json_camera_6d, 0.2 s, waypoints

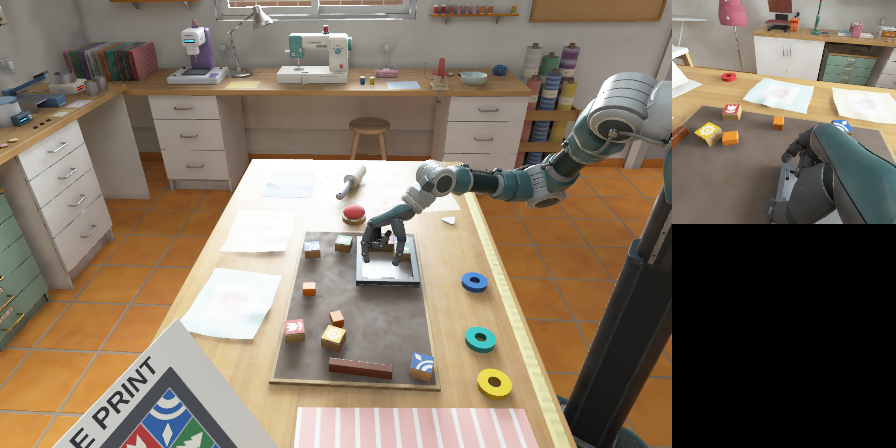R 103 79 1016, -10 100 0, -98 -9 18, 32, tips 15 15 124, 15 79 125, 7 44 73, -10 40 64, -21 38 57. Base. Camera 702, -2 -84 -54
{"arm": {"position": [0.103, 0.079, 1.016], "rotation": [-0.177, -0.022, -0.984, -0.979, -0.095, 0.178], "gripper": 0.032, "thumb": [0.015, 0.015, 0.124], "index": [0.015, 0.079, 0.125], "middle": [0.007, 0.044, 0.073], "ring": [-0.010, 0.040, 0.064], "little": [-0.021, 0.038, 0.057]}, "base": [0.000, 0.000, 0.000]}

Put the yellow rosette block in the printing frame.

{"arm": {"position": [0.074, 0.104, 0.977], "rotation": [-0.227, -0.028, -0.973, -0.965, -0.126, 0.229], "gripper": 0.032, "thumb": [0.015, 0.014, 0.124], "index": [0.015, 0.078, 0.125], "middle": [0.007, 0.044, 0.073], "ring": [-0.010, 0.040, 0.066], "little": [-0.021, 0.038, 0.058]}, "base": [0.000, 0.001, 0.000]}
